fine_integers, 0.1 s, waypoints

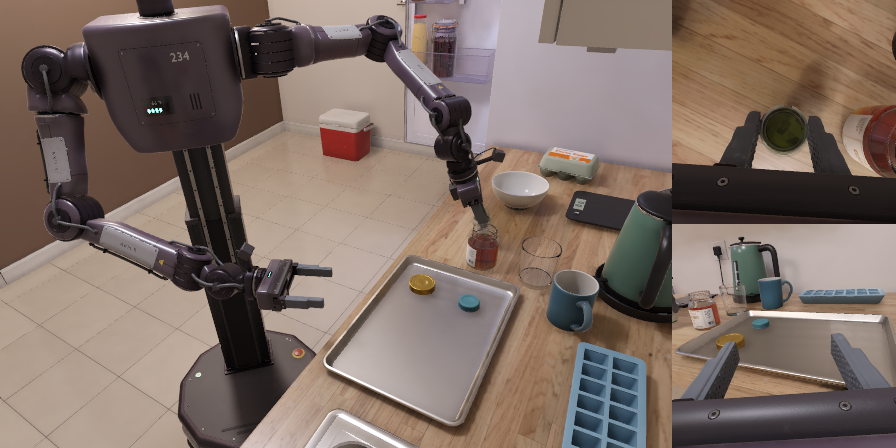R 444 238 88, 38 93 0, 93 -38 0, 84. L 270 679 61, 16 37 -91, 92 -40 0, 42. Camera 1154 148 684, -83 15 -53, 22 97 -7
44437,23810,8813,-14894,-9987,-14883,8402,26991,67929,6088,-24033,-15715,-5093,4204

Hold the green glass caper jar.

44374,23717,8852,-14933,-10073,-14879,8402,27531,65760,10088,-24051,-15645,-5174,3214
